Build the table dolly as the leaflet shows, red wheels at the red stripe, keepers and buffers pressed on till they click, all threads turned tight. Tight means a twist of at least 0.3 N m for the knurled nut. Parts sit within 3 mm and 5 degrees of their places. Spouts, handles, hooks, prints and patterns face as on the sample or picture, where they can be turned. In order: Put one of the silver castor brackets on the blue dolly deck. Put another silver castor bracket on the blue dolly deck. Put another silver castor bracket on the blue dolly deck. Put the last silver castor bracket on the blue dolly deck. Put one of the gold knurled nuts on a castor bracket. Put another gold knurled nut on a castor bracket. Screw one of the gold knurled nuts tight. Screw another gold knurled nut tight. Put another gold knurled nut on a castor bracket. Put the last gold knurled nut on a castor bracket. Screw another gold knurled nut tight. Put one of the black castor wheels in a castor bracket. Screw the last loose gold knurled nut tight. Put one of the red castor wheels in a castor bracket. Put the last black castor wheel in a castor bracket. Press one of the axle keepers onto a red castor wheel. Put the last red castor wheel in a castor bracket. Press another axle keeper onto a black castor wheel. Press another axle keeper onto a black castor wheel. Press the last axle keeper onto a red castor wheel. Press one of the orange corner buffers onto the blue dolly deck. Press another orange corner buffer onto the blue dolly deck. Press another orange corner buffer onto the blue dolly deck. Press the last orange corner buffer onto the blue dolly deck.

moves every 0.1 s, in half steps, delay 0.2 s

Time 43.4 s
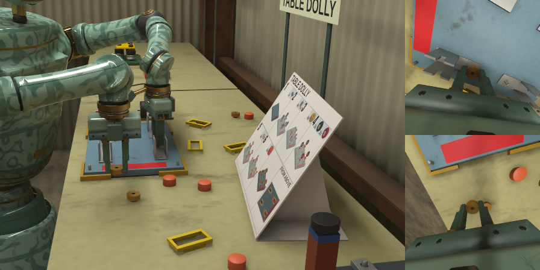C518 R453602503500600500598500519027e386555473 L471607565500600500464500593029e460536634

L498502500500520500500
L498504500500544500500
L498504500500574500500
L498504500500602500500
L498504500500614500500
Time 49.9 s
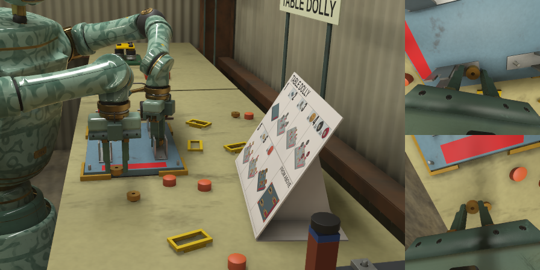C518 R453602503500600500598500519027e386555473 L471608565500600500500500600039e459533633

L498498500500390500500
L498498500500390500500
L500498500500388500500e474464478
L500498500500414500500
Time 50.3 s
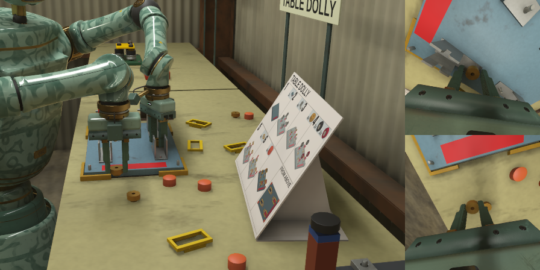C518 R453602503500600500598500519027e386555473 L470608565500600500425500567039e455525629

L500498500500462500500
hold
L498500502500500498500
hold
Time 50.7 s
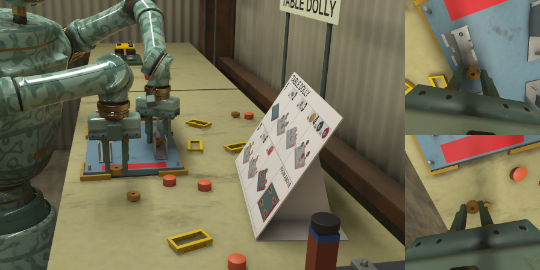C518 R453602503500600500598500519027e386555473 L471608565500600500405500533039e452522627

L498498500
L498498500500510500461
L498498500500526500500
L498500502500554500500
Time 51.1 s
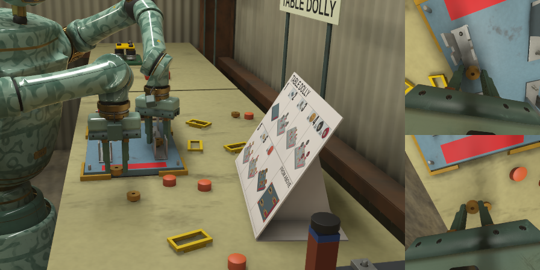C518 R453602503500600500598500519027e386555473 L470608565500600500407500538027e452521627

L500500502500588502500
L500500500500610500500
L500500500500616500500
L500500500500616500500e518536513
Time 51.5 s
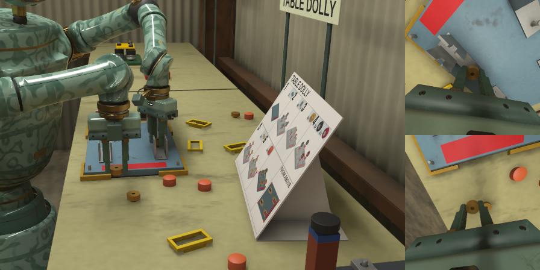C518 R453602503500600500598500519027e386555473 L470608565500600500453500588027e456527631

L500500500500614500500
L500500500500616500500
L500500500500616500500
L500500500500616500500
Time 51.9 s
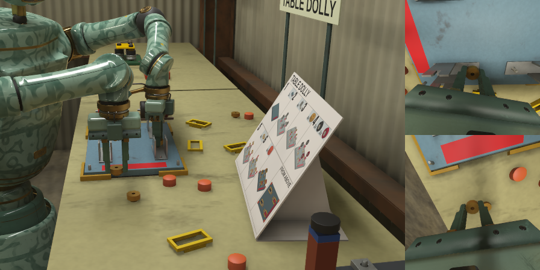C518 R453602503500600500598500519027e386555473 L470608565500600500528500596027e460536634

L500500500500614500500
L500500500500616500500
L500500498500616500500
L500500498500616500500
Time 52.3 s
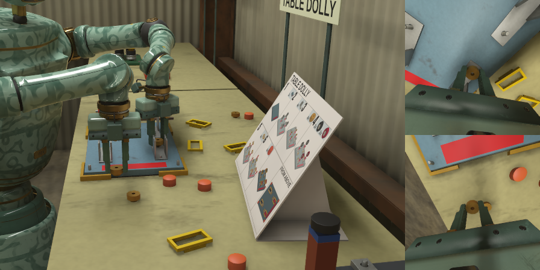C518 R453602503500600500598500519027e386555473 L471608565500600500596500528027e462544636

L498500498500614500500
L498500498500616500500
L498500498500616500500
L498500498500614500500
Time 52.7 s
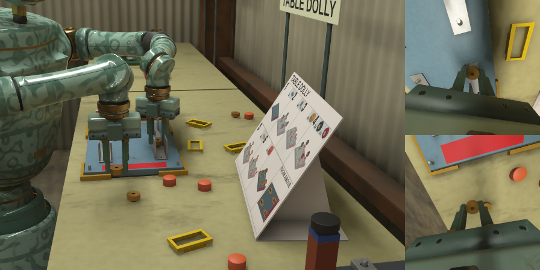C518 R453602503500600500598500519027e386555473 L471608565500600500588500453027e463553636

L498500498500616500500
L498500500500616500500
L498500500500616500500
L498500500498616500500
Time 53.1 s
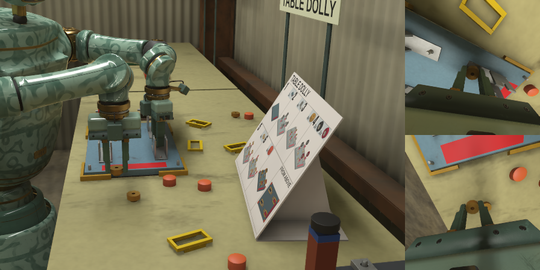C518 R453602503500600500598500519027e386555473 L471608565500600501519501402027e463560636

L498500500498616500500
L498500500500616500500
L498500500500616500500
L498500500498614500500
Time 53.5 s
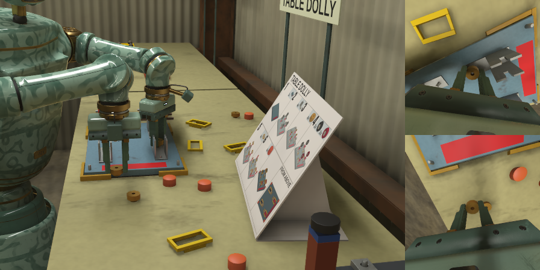C518 R453602503500600500598500519027e386555473 L471608565500600501428501431027e462567634

L498500500498614500500
L498500500500616500500
L498500500500616500500
L498500500498614500500
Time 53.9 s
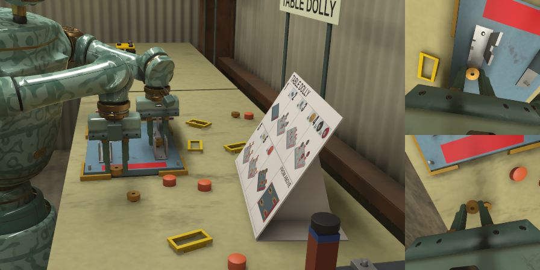C518 R453602503500600500598500519027e386555473 L471609565501600501401501512027e460574633

L498500500500616500500e482536485
L498500500500590500500
L498500500498542500500
hold
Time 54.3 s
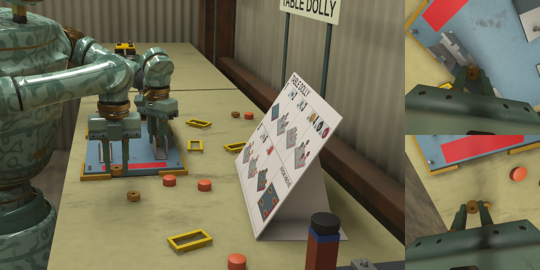C518 R453602503500600500598500519027e386555473 L471609565501600500431500573027e457581630

hold
L498500500500500500511
hold
hold
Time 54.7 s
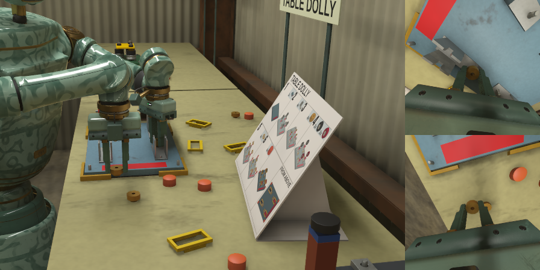C518 R453602503500600500598500519027e386555473 L471609565501600501435500576038e457581630

hold
L500498500500492500500
L500498500500452500500
L498498502500412500500
L498498502500394500500e514474514
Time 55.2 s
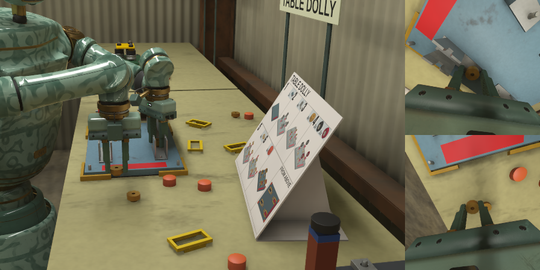C518 R453602503500600500598500519027e386555473 L471609565500600501424500565038e457580630

L500498500498392500500
L500498500500392500500
L498498502500392500500
L498498500500390500500
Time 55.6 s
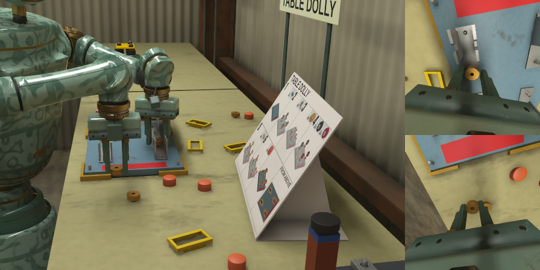C518 R453602503500600500598500519027e386555473 L471609565500600500400500499038e460573633

L500498500500390500500e507472507
L500498500500392500500
L498498500500392500500
L498498500500390500500
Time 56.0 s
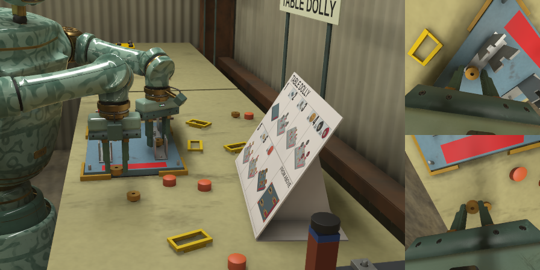C518 R453602503500600500598500519027e386555473 L471609565500600501434501425038e462566635

L498498502500392500500
L500498502500392500500
L500498500500392500500
L498498500500392500500
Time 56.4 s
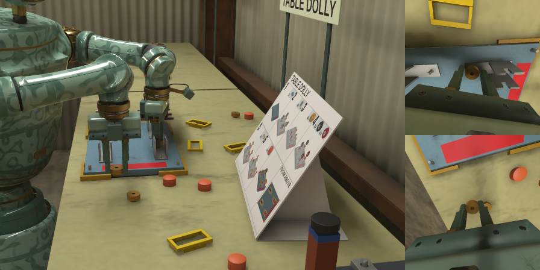C518 R453602503500600500598500519027e386555473 L471609565500600500522501403038e463558636

L498498500500392500500
L498498500500392500500
L500498500500390500500
L498498500500392500500
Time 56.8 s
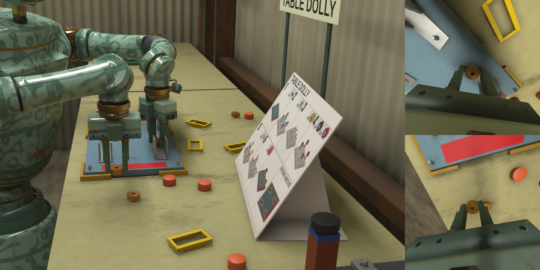C518 R453602503500600500598500519027e386555473 L471609565500600500582500442038e463551636

L498498500500390500500
L500498502500390500500
L500498502500392500500
L498498500500392500500
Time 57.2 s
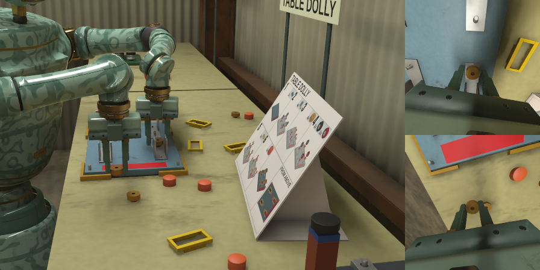C518 R453602503500600500598500519027e386555473 L471609565500600500595500532038e462544635

L498498500498390500500
L500498500500390500500
L498498502500392500500
L498498500500392500500
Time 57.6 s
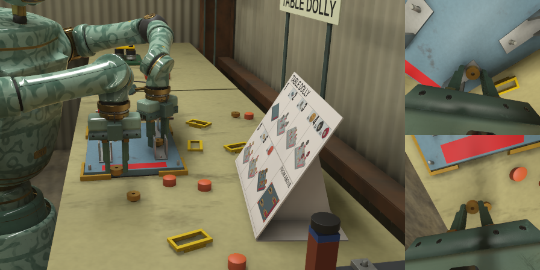C518 R453602503500600500598500519027e386555473 L471609565500600500539500592038e460536634

L498498500500392500500
L500498500500392500500
L500498502498398500500
L498498502498438500500
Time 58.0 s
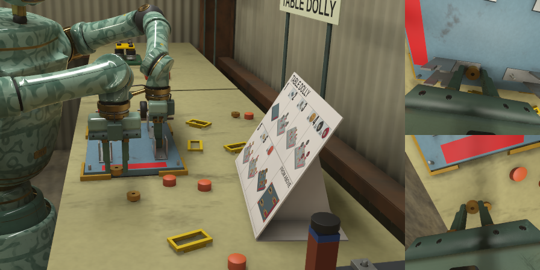C518 R453602503500600500598500519027e386555473 L471609565500600500458500591038e457529631

L498498500500478500500
hold
hold
L498498502500516500462
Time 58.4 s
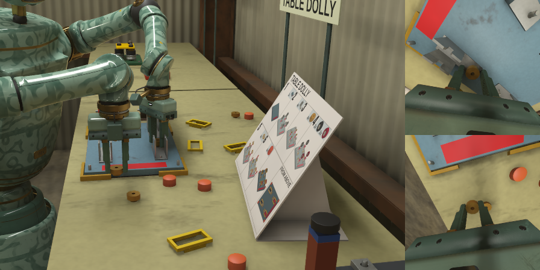C518 R453602503500600500598500519027e386555473 L471608565500600499434500575038e456526630

L498498502500536500500
L500500500500570500500
L500500500500600500500
L500500500500612500500
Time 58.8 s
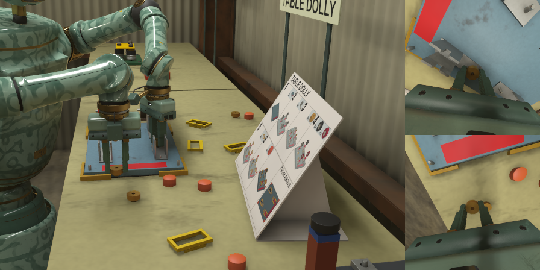C518 R453602503500600500598500519027e386555473 L471608565500600500459500591027e457529632

L500500500500614500500e514536512
L500500500500614500500
L498500500500614500500
L498500500500616500500
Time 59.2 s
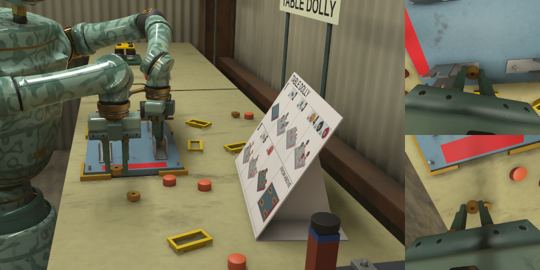C518 R453602503500600500598500519027e386555473 L471608565500600500543500590027e461537634

L498500500500616500500
L498500500498614500500
L498500500498614500500
L498500500500616500500
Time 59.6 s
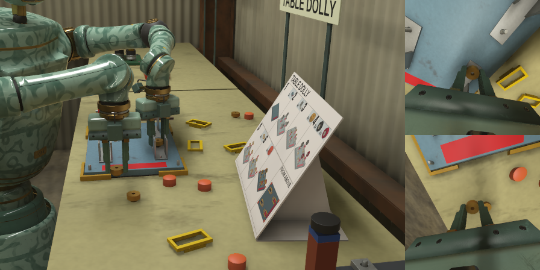C518 R453602503500600500598500519027e386555473 L471608565500600500594500535027e463546636

L498500500500614500500e502528500
L498500500500614500500
L498500500500614500500
L498500500498614500500
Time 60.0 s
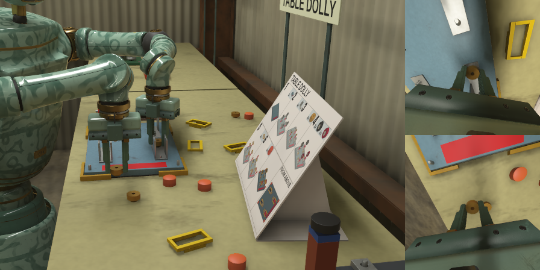C518 R453602503500600500598500519027e386555473 L471609565500600500587501450027e463553636

L498500500498614500500
L498500500500616500500
L498500500498616498500
L498500500498614500500
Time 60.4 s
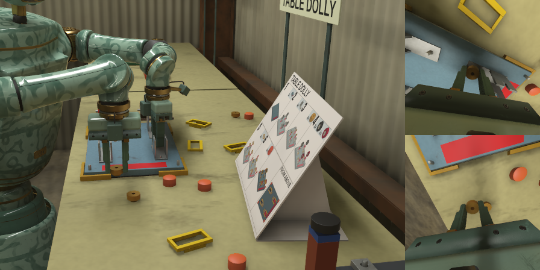C518 R453602503500600500598500519027e386555473 L471609565500600501517501401027e463560636

L498500500500614500500
L498500500500614500500
L498500500500614500500
L498500500498614500500
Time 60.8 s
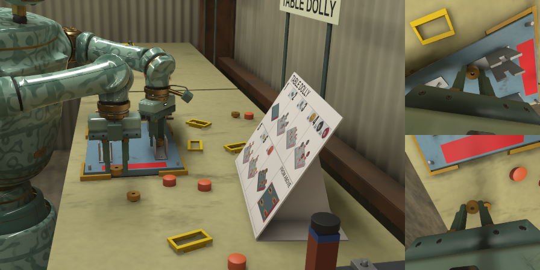C518 R453602503500600500598500519027e386555473 L471609565500600501427501432027e462568635

L498500500500614500500e488540490
L498500500500614500500
L498500498500614500500
L498500498500614500500
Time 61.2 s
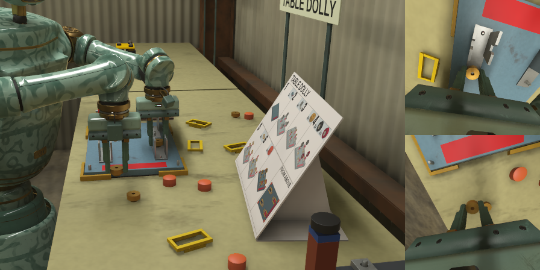C518 R453602503500600500598500519027e386555473 L471609565501600500401501513027e460575633

L498500500500606502500
L498500500500566500500
L498500500500522500500
hold
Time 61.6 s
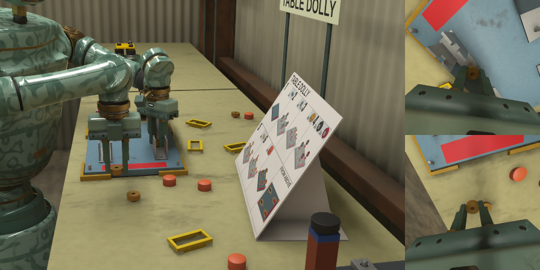C518 R453602503500600500598500519027e386555473 L471609565501600500432500573027e457581630

hold
L498500500500500500511
hold
hold
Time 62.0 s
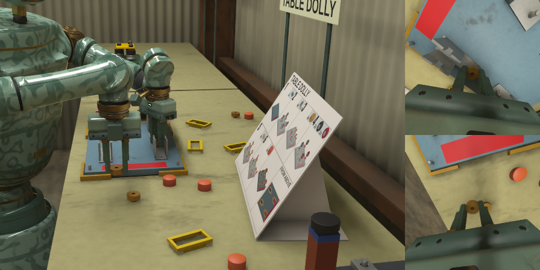C518 R453602503500600500598500519027e386555473 L471609565501600500435500576029e457581630

hold
L498498500500474500500e500498500
L498498500500430500500
L500498500500400500500
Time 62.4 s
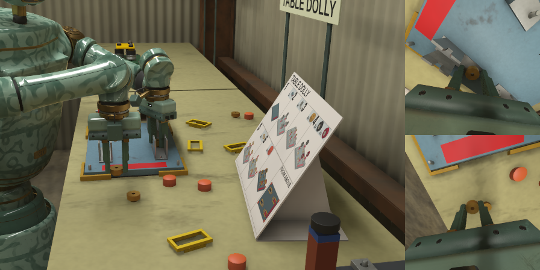C518 R453602503500600500598500519027e386555473 L471609565501600500429500570038e457581630

L500498502500390500500
L498498500498390500500e512472512
L500498500498390500500
L500498500500390500500
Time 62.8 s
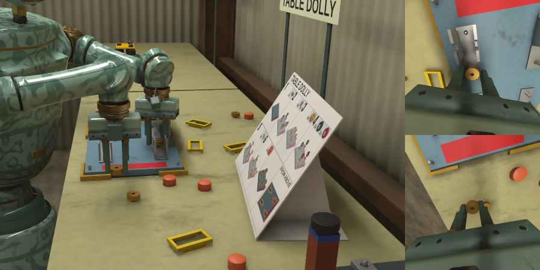C518 R453602503500600500598500519027e386555473 L471609565500600500401500487038e460574633

L500498502500390500500
L498498500500388500500
L498498500500390500500e505474505
L498498500500390500500
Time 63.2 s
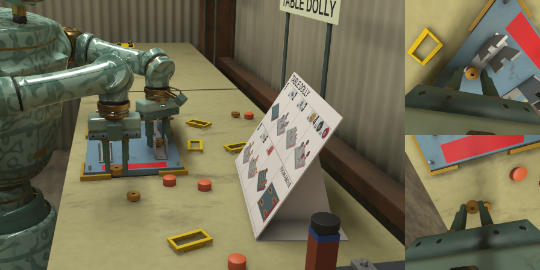C518 R453602503500600500598500519027e386555473 L471609565500600501445501416038e462566635

L498498500500390500500
L500498502500390500500
L500498502500390500500
L498498500500388500500
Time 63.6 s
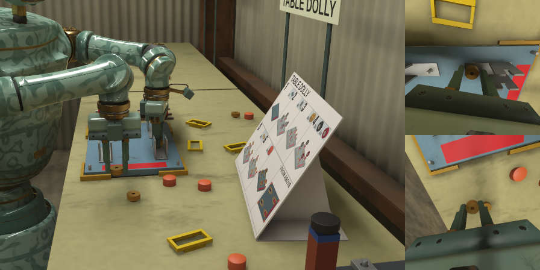C518 R453602503500600500598500519027e386555473 L471609565500600501515500401038e463559636

L498498500500390500500
L498498500498390500500
L498498500498390500500
L500498500500390500500
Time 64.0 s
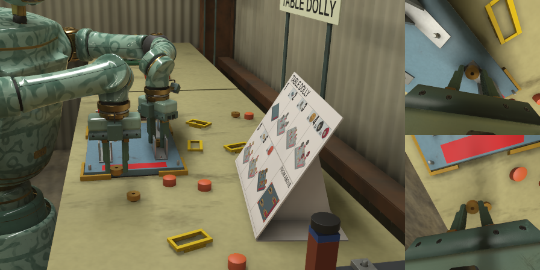C518 R453602503500600500598500519027e386555473 L471609565500600500590500456038e463552636

L500498500500390502500
L498498500500390502500
L498498502500390500500
L498498502500390500500
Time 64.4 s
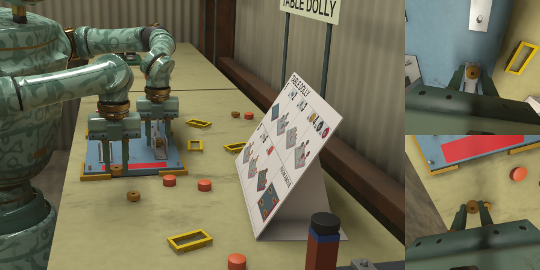C518 R453602503500600500598500519027e386555473 L471609565500600500592500538038e462544636

L500500500500388500500
L500500500500390500500
L498498500500392500500
L498496500500390500500
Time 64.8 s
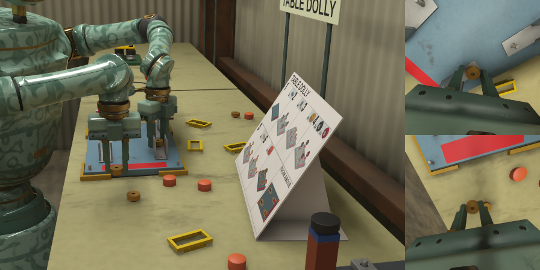C518 R453602503500600500598500519027e386555473 L471609565500600500532500595038e461537634

L498498502500390500500
L498498500498390500500
L500498500498388500500
L500498502500390500500e479462481
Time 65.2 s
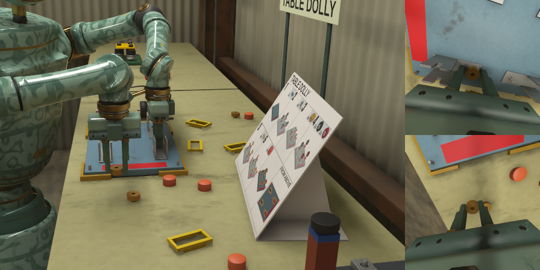C518 R453602503500600500598500519027e386555473 L471609565500600499459501591038e457530631

L498498500500390500500
L498498500500414500500
L500498502500460500500
hold
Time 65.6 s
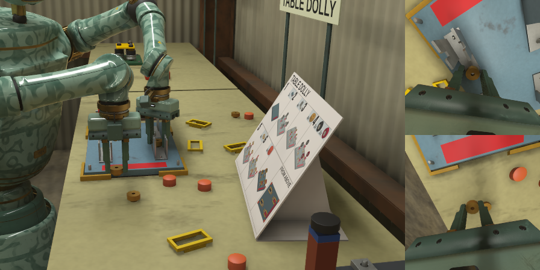C518 R453602503500600500598500519027e386555473 L471609565500600499406500534038e453522627

L498500500500500500500
hold
hold
hold
